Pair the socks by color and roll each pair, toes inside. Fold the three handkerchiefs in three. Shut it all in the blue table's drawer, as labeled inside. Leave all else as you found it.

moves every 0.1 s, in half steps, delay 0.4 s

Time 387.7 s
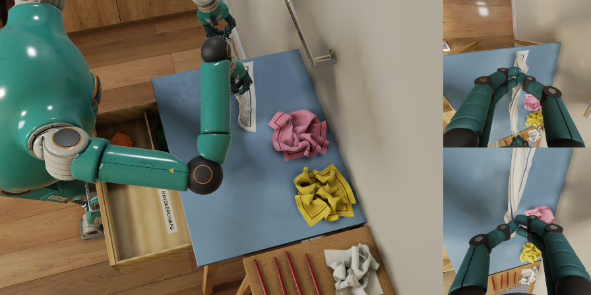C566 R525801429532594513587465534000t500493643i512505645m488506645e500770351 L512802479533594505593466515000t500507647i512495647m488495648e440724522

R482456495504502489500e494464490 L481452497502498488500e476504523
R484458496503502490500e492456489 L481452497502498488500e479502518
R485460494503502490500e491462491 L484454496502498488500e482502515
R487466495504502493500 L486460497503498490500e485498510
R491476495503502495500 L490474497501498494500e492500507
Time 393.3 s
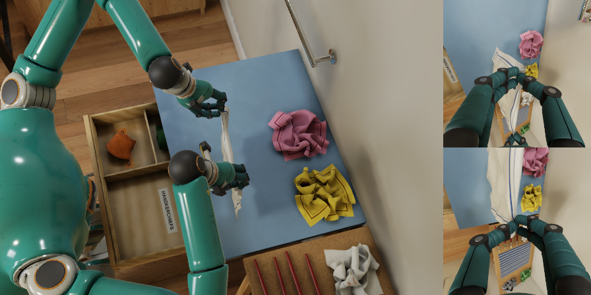C566 R522779350550585518580447528000t500493643i512505645m488506645e502754270 L508779401551585510583448517000t500507647i512495647m488495648e433721454

hold
hold
R506500501499500502500 L506500501499500502500
R515502501498502504500 L514502503500498504500
R525504505499504506500 L525504505499496506500
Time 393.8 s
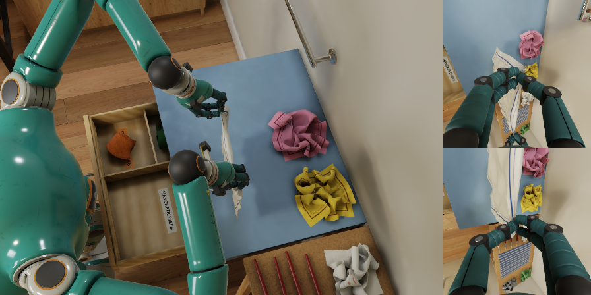C566 R522779350550585518580447528000t500493643i512505645m488506645e502754270 L508779401551585510583448517000t500507647i512495647m488495648e433721454

R533504507498504508500 L533506507498496508500
R537506507496504507500 L536510509498496508500
R537508507496504507500 L536510509498494508500
R536510506497504510500 L535512508498494508500
R537512507497506510500 L535512510500496509500
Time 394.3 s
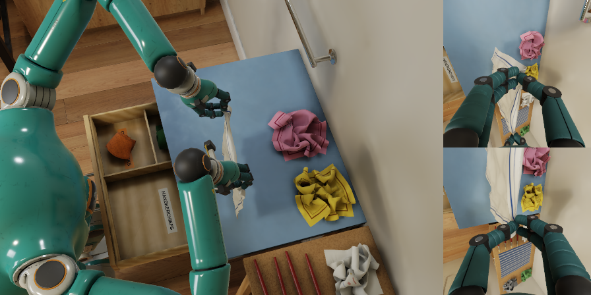C566 R525780350548586516582450527000t500493643i512505645m488506645e502754271 L511780401549587510585450518000t500507647i512495647m488495648e435722453

R536512509497504510500 L537514511498496512500
R538512509496502511500 L537514511498498512500
R541516509495500513500 L538518514495500513500
R541518509497500514500 L538520514495500513500
R535520510497500514500 L534522512497500514500
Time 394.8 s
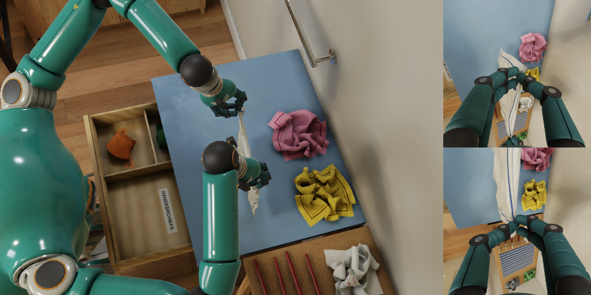C566 R534782352540591511587458525000t500493643i512505645m488506645e504756276 L520782403541591511588458523000t500507647i512495647m488495648e443725448

R528522506496500511500 L526522510497500514500
R514522503496500511500 L511524506498500512500
R498522499497500510500 L497524501497498510500
R481524492497500510500 L481522497497498510500e499502502
R469526490497500510500 L471524491497500510500
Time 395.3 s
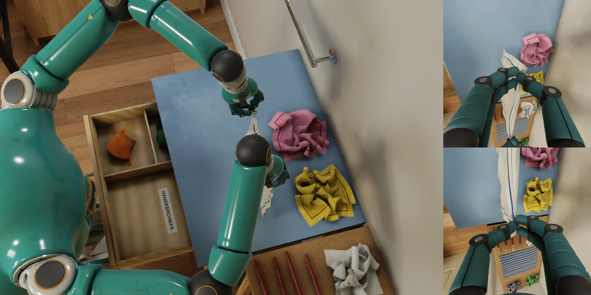C566 R545788354527596507593472526000t500493643i512505645m488506645e505758285 L531788407527596507593472525000t500507647i512495647m488495648e453732442

R467524489498500508500 L468524492498500508500
R469524490499500506500e501508482 L468526492499500506500
R471524491499502506500 L470522493499500506500
R471522491499500506500 L470520493499500506500
R471520491497500505500 L470520493497500505500
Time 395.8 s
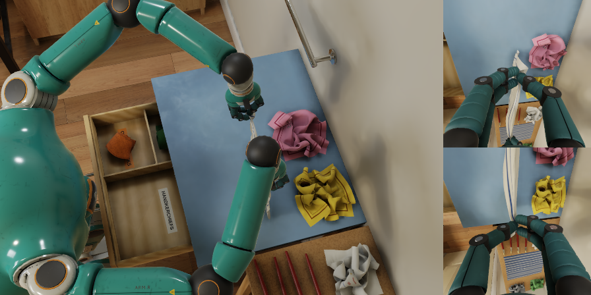C566 R542794353518598505595482526000t500493643i512505645m488506645e505761285 L527794405517598505595482526000t500507647i512495647m488495648e454733442

R469520490497500505500e499500486 L470522493497500505500
R469522490499500506500e498490483 L470522493499500506500
R472524489499500506500e498496483 L473522492499500506500
R474526490499500506500 L473524492
R473524492499500506500 L472524494498500504500
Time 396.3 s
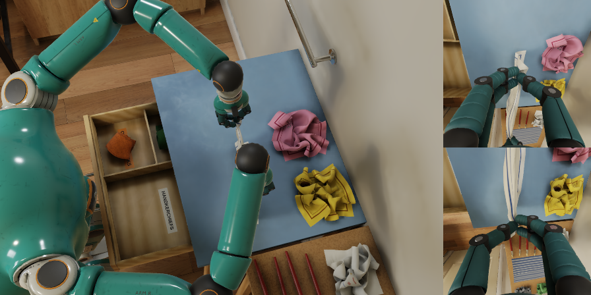C566 R534800351513599503596486526000t500493643i512505645m488506645e505763281 L520800404513599504596487526000t500507647i512495647m488495648e452734445

R473524492497500505500 L472526494499500506500
R473526492498500504500 L473526495
R474526490500500504500 L474526493498500504500
R474526490499500506500 L474526493498500504500
R474526493 L473526495500500504500
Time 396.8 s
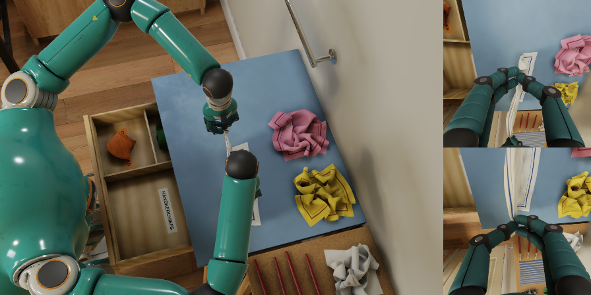C566 R525807349508600502596492526000t500493643i512505645m488506645e505765276 L511807401508600502596492526000t500507646i512495647m488495648e451735448

R474526493498500504500 L473526495500500504500
R473526492 L473526495498500504500
R473526492499500502500 L473526495e496498503
R474526490499500502500 L473526492499500502500e499502502
R474526490500500504500 L473524492e500508504
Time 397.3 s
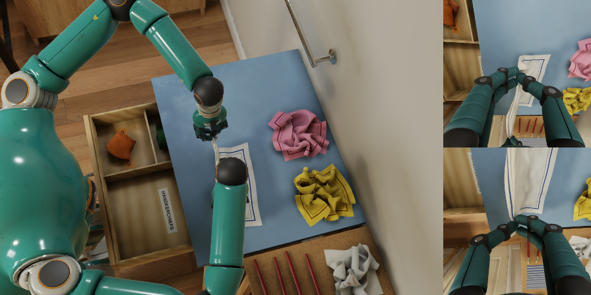C566 R519813347504600501596496526000t500493643i512505645m488506645e505768274 L504813399504600501596496526000t500507646i512495647m488495648e450737449

R475526491 L473526495499500502500e500508504
R474526493499500502500 L473524495499500502500
R473526492499500502500 L474526493501500503500
R473528492 L473526492501500503500
R474528490499500502500 L473526492
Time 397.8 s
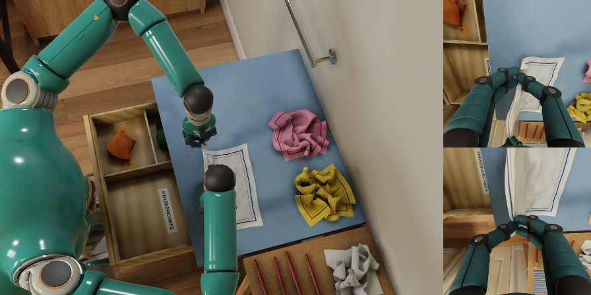C566 R510821345501600501596499526000t500493643i512505645m488506645e504772270 L496821397502600500597498526000t500507646i512495647m488495648e450739451

R473526492 L473526495
R476522494 L475524495
R481520494 L480520496
R485516494 L486514497
R491510495 L490510497
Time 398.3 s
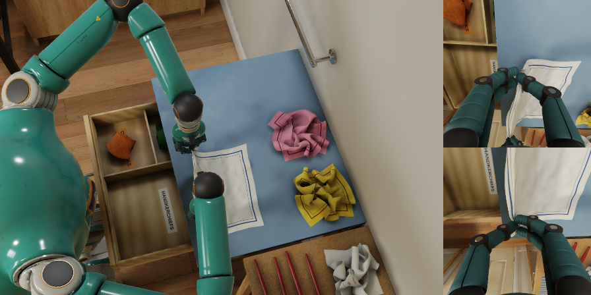C566 R503828343500600500597500526000t500493643i512505645m488506645e503776268 L489828395500600501597500526000t500507646i512495647m488495648e450741451

R496504498
R498502499 L499502502
hold
hold
R504500500499500502500 L505500503499500502500
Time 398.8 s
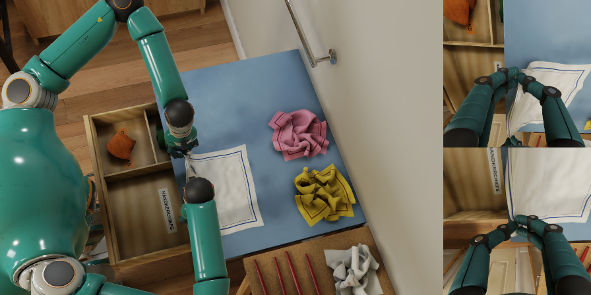C566 R499832341500600500597500526000t500493643i512505645m488506645e503778267 L484832394500600500597500526000t500507646i512495647m488495648e451742452

R512502500499500506500 L512498502497500505500
R516504500497500510500 L520498504497500510500
R521506500496500511500e502496505 L528498506498500512500
R522506501498498512500 L530498507498500512500
R525506500497500514500t500504499 L530500507497500514500
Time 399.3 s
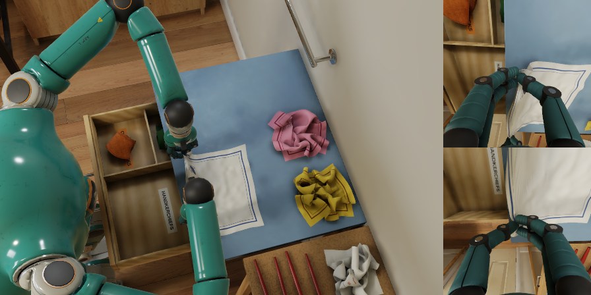C566 R499833341499600499597501526000t500493643i512505645m488506645e503779267 L485832394499600500597501526000t500507646i512495647m488495648e451742452

R525508500497500514500 L530502507497500514500
R524508502497500514500i500497499 L534504505495500513500
R524508502495500513500m500496499 L532508504495500513500
R524510502495500513500i500496499 L529512505497500514500
R524510502495500513500t500504498 L527514505497500514500
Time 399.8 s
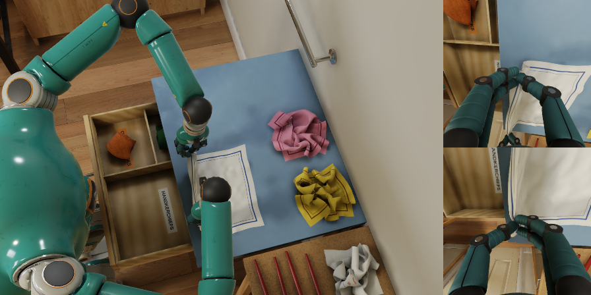C566 R504835341487599497596514526000t500493643i512505645m488506645e503779269 L492832395487599497596513526000t500506646i512495647m488499646e455746449

R524510502495500513500 L527516505495500513500
R521510503498500512500m500496499 L527516505495500513500
R520512502498500512500 L525516505498500512500
R520516502496500511500 L523518504499500511500
R517516502497500510500t500505498m500496498 L522522505497500510500
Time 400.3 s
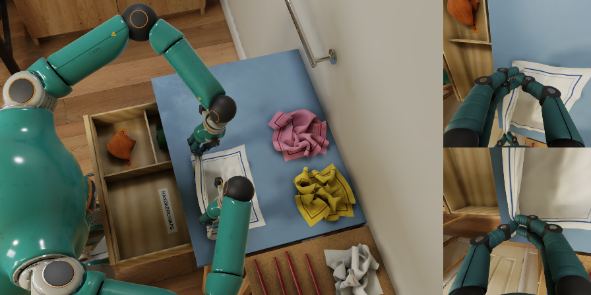C566 R510837341474596492593527525000t500493644i512505645m488506645e504781275 L500835396474596493593527525000t500506646i512495647m488499646e461754444

R514514503498500508500 L520520504497500510500
R512512502498498508500 L516518504498500508500
R509510500497500505500 L512512502499500506500
R506508501498500504500 L508510502500500504500
hold
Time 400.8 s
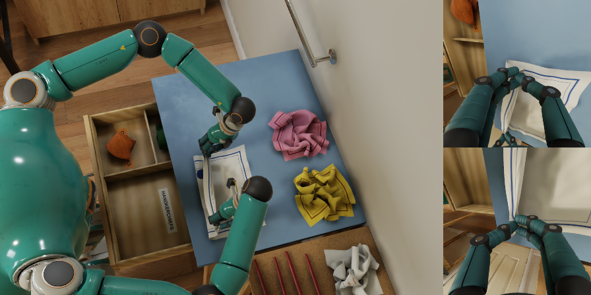C566 R515841342463592490589538524000t500493644i512505645m488505646e504784281 L506840398463592490589538524000t500506646i512495647m488499646e466762437

hold
hold
hold
R503498499t500502499i500498499m500498499
R503498499501500498500t500492501i500509501m500508501
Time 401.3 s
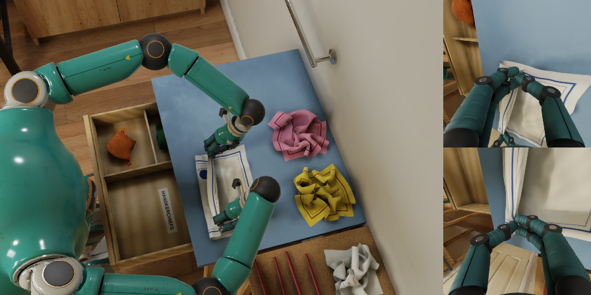C566 R517843342459591489587542524000t500493644i512505645m488505645e504785284 L508842398459591489588542524000t500506646i512495647m488499646e468766434

R503496499502500496500t500481501i500520501m500519501
R503496499500500496500t500478501i500522501m500522501
R504496502500500496500
R504498502502500496500
R503498499502500496500
R503498499502500496500
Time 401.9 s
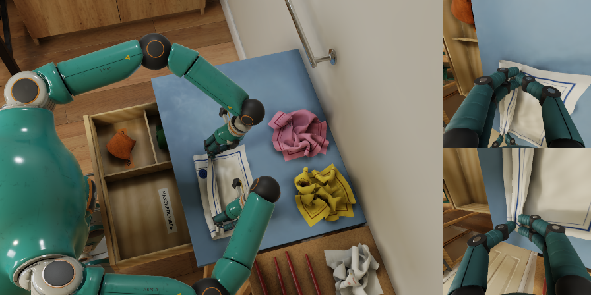C566 R517842342461591489588540524019t500481645i512517646m488517646e505784283 L508842398459591489588542524000t500506646i512495647m488499646e468766434

R502496501500500496500
R502496501500500496500
R504498500502500496500
R504498500502500496500
R503496499502500496500
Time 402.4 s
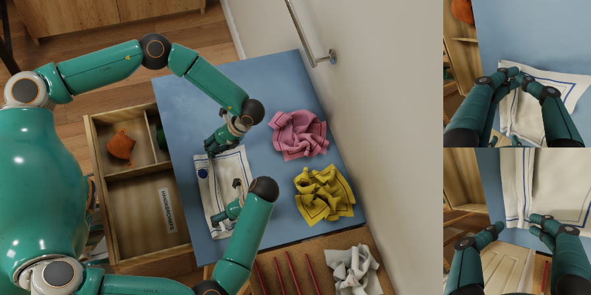C566 R518841342464593490590537525042t500470645i512528647m488529647e505784282 L508842398459591489588542524000t500506646i512495647m488499646e468766434

R502496501500500496500
hold
R500500500
hold
hold
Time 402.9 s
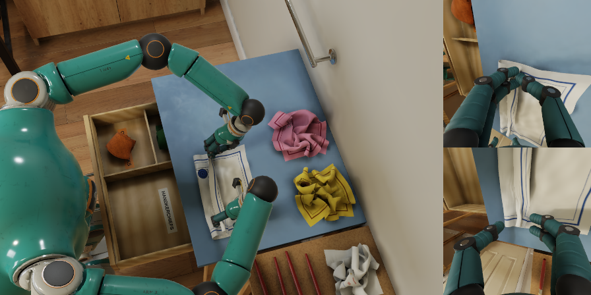C566 R519841342468594491591533525042t500470645i512529647m488529647e505783281 L508842398459591489588542524000t500506646i512495647m488499646e468766434

R497502501502500496500
R495502502505500491500
R491504504506500485500
R490508506506500481500
R491510504506500476500
R493512505507500474500e497492476
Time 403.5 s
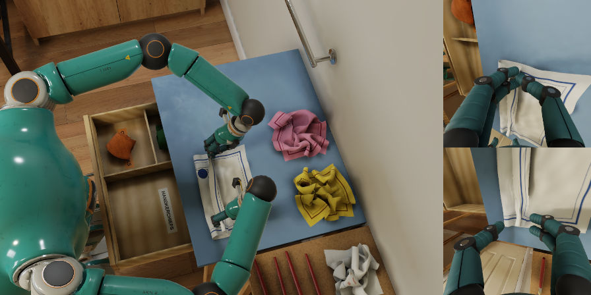C566 R519841342471595492592530525042t500470645i512529647m488529647e504783279 L508842398459591489588542524000t500506646i512495647m488499646e468766434

R495512504507500474500
R497514505506500476500
R502516505506500476500
R505514507508500477500
R509510505507500483500
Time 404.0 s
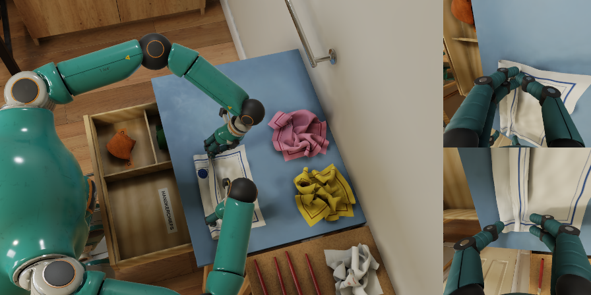C566 R517843344489599497596512526042t500470645i512529647m488529647e504782274 L508842398459591489588542524000t500506646i512495647m488499646e468766434

R513504505504500489500
R518502505501500494500
R519500506500500496500
R522500505
R520500504
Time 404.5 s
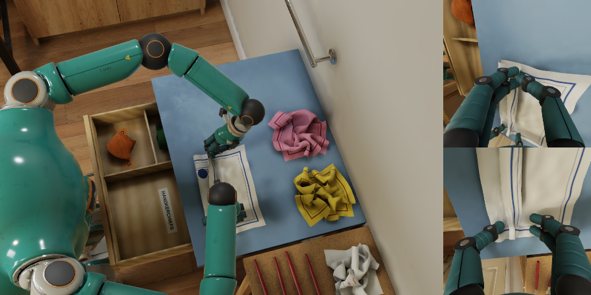C566 R519846345511599503596489526042t500470645i512529647m488529647e503783270 L508842398459591489588542524000t500506646i512495647m488499646e468766434

R520500504
R520500504
R520500504
R520500504
R520500504
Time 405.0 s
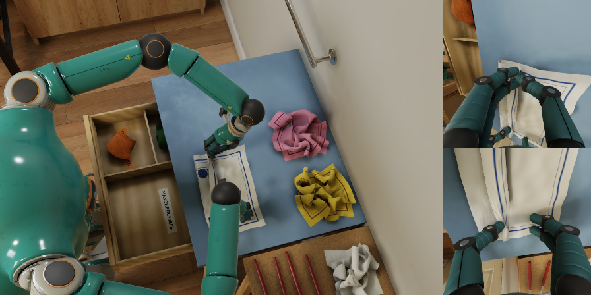C566 R525847347514599503595486526042t500470645i512529647m488529647e503783272 L508842398459591489588542524000t500506646i512495647m488499646e468766434

R521500503
R520500502
R519500503
R517500502
R516500504
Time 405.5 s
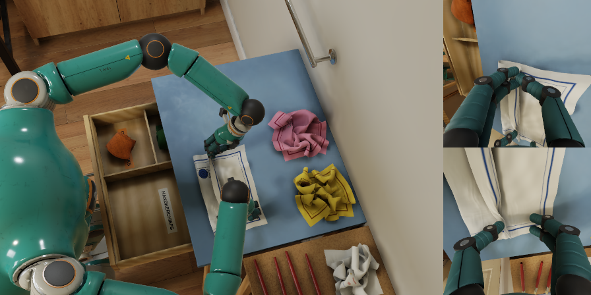C566 R530847348513599503595486526042t500470645i512529647m488529647e504784274 L508842398459591489588542524000t500506646i512495647m488499646e468766434

R514498503
R512492502
R512488502
R511486501
R506490501
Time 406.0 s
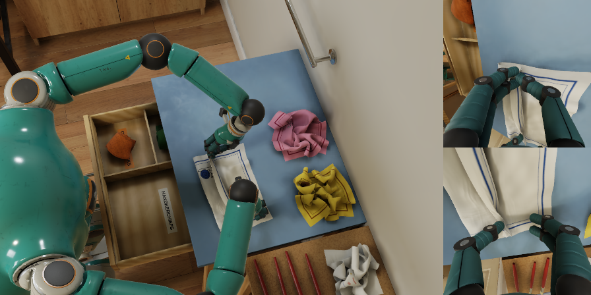C566 R535847348513599503595486527042t500470645i512529647m488529647e504784276 L508842398459591489588542524000t500506646i512495647m488499646e468766434

R503492499
hold
hold
hold
hold
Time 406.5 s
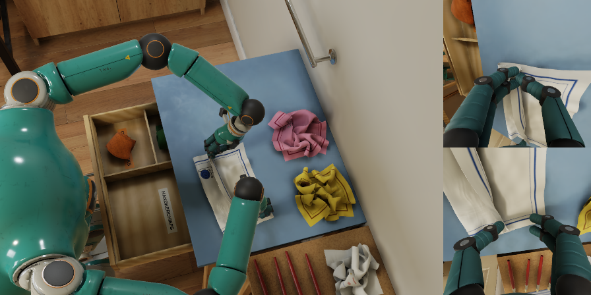C566 R538844349513599503595486526042t500470645i512529647m488529647e504782277 L508842398459591489588542524000t500506646i512495647m488499646e468766434

hold
hold
hold
hold
hold
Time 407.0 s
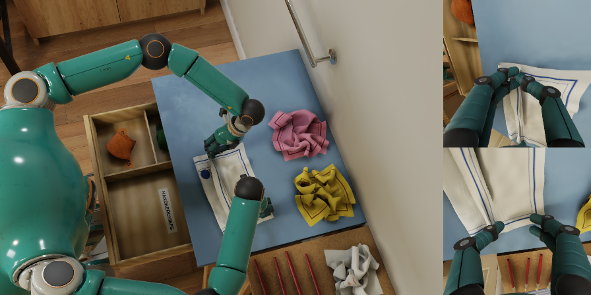C566 R538843349514599503595486526042t500470645i512529647m488529647e504782277 L508842398459591489588542524000t500506646i512495647m488499646e468766434

R499498502t500504500i500496500m500496500 L501498498499500497500t500490495i500508496m500505497
R498494504501500503500t500502500i500498500m500498500 L503496499501500494500t500498497i500500498m500497499
R496490507500498504500i500497500m500497500 L504494502503500490500t500511499i500488499m500485500
R494488506498498504500t500501500 L504494502503500490500t500518500i500481500m500483500
R492486507498498504500t500505499i500496499m500496499 L502496501502500492500t500519501i500482501m500480501
R492486507500496504500t500501500i500499500m500499500 L502496501502500492500
R492488507499496506500t500503500i500497500m500497500 L504494500503500490500
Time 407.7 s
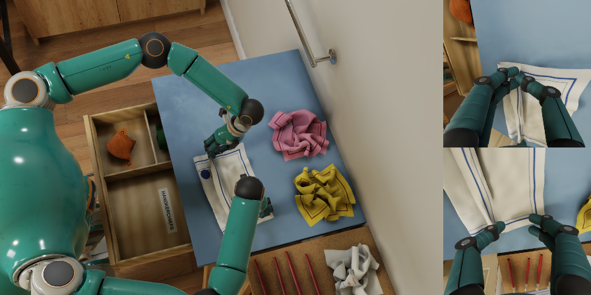C566 R537843349512599503596487526037t500472645i512526646m488526647e504782278 L509842398462592490589539524000t500506645i512494646m488497646e467764435

R491490504497498505500t500499501i500501501m500501501e502488508 L504494500503500490500
R491492504497498505500m500501500 L502496501502500492500e494482506
R491492504497498505500 L502494501503500490500
R488494505499496506500i500501500 L505490498503502486500
R489494503499496506500 L506490497504504480500
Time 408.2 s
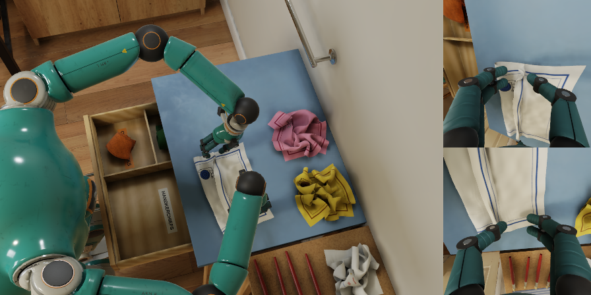C566 R535839351508600502595492529031t500475645i512523646m488523646e505780280 L510840398471595492592530525033t500526646i512475647m488476646e466760438

R490496501497498505500 L506490497505504478500
R492498502498498504500 L507488495505504478500
R494500503500498504500 L507488495505504478500
R495500502 L506488497504504480500
L503494499502504488500
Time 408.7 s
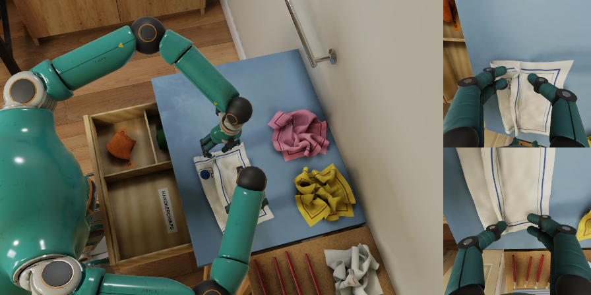C566 R532837352502600501595498532034t500474645i512525647m488525646e505779282 L511838398484599496596517524034t500526646i512475647m488475647e463754440

L500498500
L500500500500500500500
hold
Rt500504500i500495500m500496500 L501500498t500495500i500505500m500504500
R504502500t500511500m500490500 L503504499500498500500t500492500i500508500m500507500
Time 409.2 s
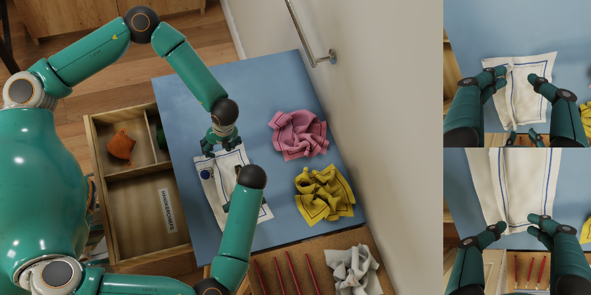C566 R531837352500600500594500533034t500474646i512525647m488525646e505779282 L513836397500600500598500521034t500526646i512475647m488475647e461750442

R507506499499500502500t500505500i500494500 L507508499501496503500t500496499i500503499m500503499
R510512499498498504500t500505500i500494500m500495500 L512512500500494504500t500497500i500503500m500502500
R512514500497498505500t500503500i500494500m500497500 L514514499498492504500t500495500i500505500m500504500
R513516501497498505500t500503499i500498499 L514518499498490504500t500496500
R512518500497498505500t500507498i500496499m500495499 L513520498499490506500t500497500m500504500
R508520498t500502500i500498500m500499500 L509520500499490506500t500498500m500501500
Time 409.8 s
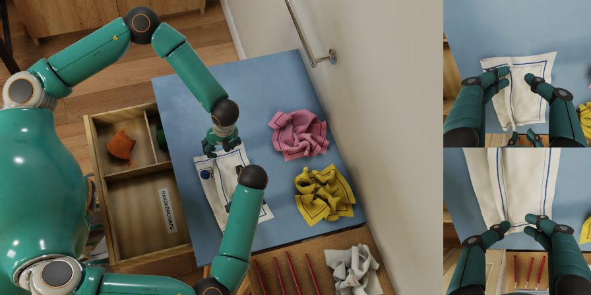C566 R532838352499600500594501533020t500481646i512520647m488516647e505780283 L514837397499600500597501523023t500520645i512480646m488480646e462751441

R504520500500500504500t500503499i500496499m500497499 L507520499500492504500t500495498i500504498m500503499
R502520501t500498501i500500501m500501500 L503520499498494504500t500499500i500501500m500501500
R502520501499500502500t500498501 L500522500m500502500
R500518500m500502501 L500520500499500502500t500502501i500499501
R500516500499500502500i500501500 L500516500
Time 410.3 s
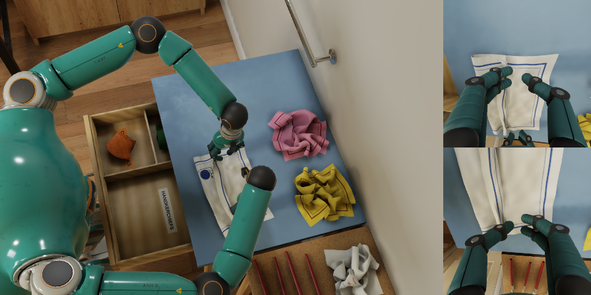C566 R534843352494600498594506534010t500486645i512514646m488513646e505782286 L517842397494600498595506531014t500516645i512485647m488484646e465756438

R500514500 L500512500
R500510500 L500510500
hold
hold
hold
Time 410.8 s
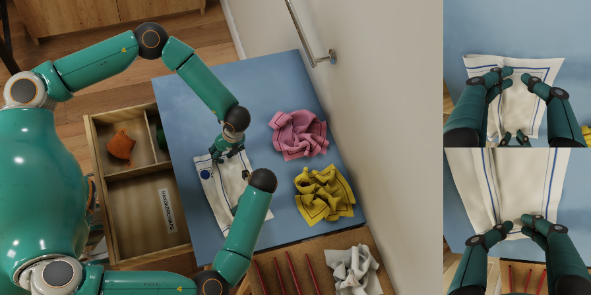C566 R534848352492600497594509534012t500485646i512514647m488514647e505785288 L517847397492600497594508533012t500515645i512486647m488486646e466760437

R500502500503500495500
R498506499503500490500
R498504499
R500504500501500498500
Lt500501501
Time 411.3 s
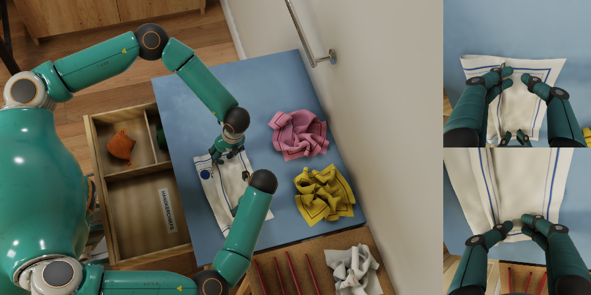C566 R534849352493600497594508534013t500485646i512515647m488514647e505785288 L517848397492600497594508533012t500515645i512486647m488486646e466760437

hold
Rt500496500i500504500m500505500 Lt500506501i500495500m500495501
R496504498t500487500i500515500m500515500 L497502501t500516500i500487500m500487500
R495502497500500500500t500485500i500520500m500521500 L496502500t500521500i500486500m500485501
R495502497t500489500i500520500m500520500 L496502500t500520499m500489500
R495504497i500514500m500515500 L496502500t500515499
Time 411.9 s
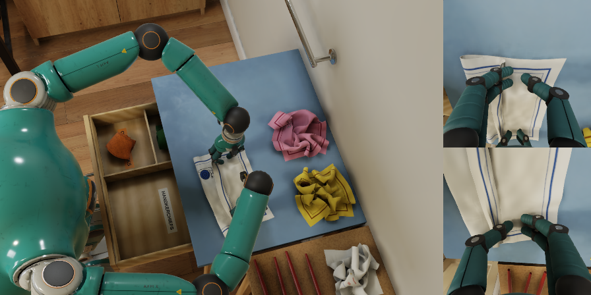C566 R534849352497600499594503535012t500485646i512514646m488514646e505785285 L517848397492600497594508533012t500515646i512486647m488486646e466760437

R495504497500500500500i500509500 L494502499501500498500
R495504497t500502500i500505500 L495502497i500501500m500501500
R495504497500500500500t500505499i500496500m500496500 L495502497t500495500i500504499m500504499
R495504497t500508498i500491500m500491500 L495500497t500489500i500507499m500507499
R493504496500500500500t500508498i500490500m500490500 L495500497500500500500t500488500i500507499m500507499
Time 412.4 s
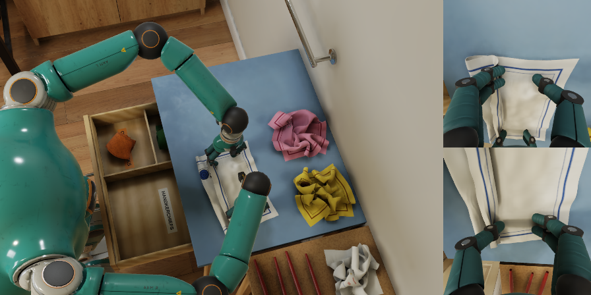C566 R533849351498600499594503535049t500470646i512535646m488535646e505785284 L516848396493600497594508533049t500538644i512471647m488471647e465759438

R493502496t500507499i500492500m500492500e499494493 L495500497t500491500i500505499
R493502496500500500500t500493501i500499501m500499501 L495500497501500498500t500494499i500504499m500505499
R495502497 Lt500497500i500503500m500503500
L497500501t500499500
Lt500501501
